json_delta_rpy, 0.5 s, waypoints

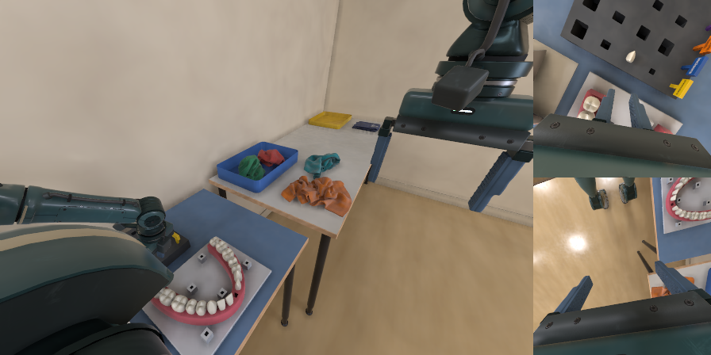R 417 6 493, 0 0 -100, 0 100 0, 110. L 219 551 118, -9 23 -97, 95 32 -1, 27. Base. Camera 103 52 646, 70 49 -52, 58 -82 0

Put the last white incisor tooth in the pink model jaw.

{"right": {"position": {"x": 0.1, "y": 0.1, "z": -0.1}}, "left": {"position": {"x": -20.9, "y": 73.0, "z": -0.7}, "rotation": {"roll": -4.5, "pitch": -1.7, "yaw": -15.5}}, "base": {"forward": 0.1, "left": -0.1, "turn_left": 0.0}}
